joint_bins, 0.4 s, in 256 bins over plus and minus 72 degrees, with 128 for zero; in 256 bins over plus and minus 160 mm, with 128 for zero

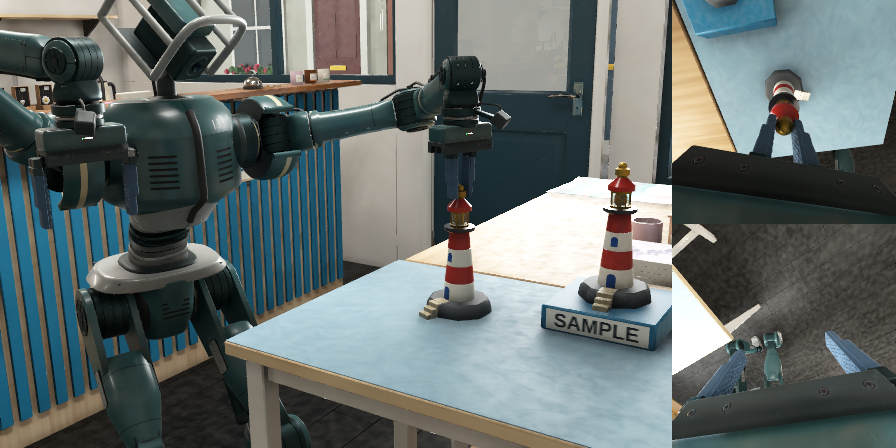R joints -20 136 30 103 -48 83 -149, 411 -298 275, 0 0 -100, 0 -100 0, 110. L joints 105 54 -87 83 97 -106 -155, 500 343 228, 1 0 -100, -9 -100 0, 23. Torso joints 315. Base. Camera 1436 -620 497, -78 57 -24, 59 80 -3

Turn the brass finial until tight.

128 128 128 128 128 128 128 255 128 128 128 128 128 128 129 99 128 128 128 128
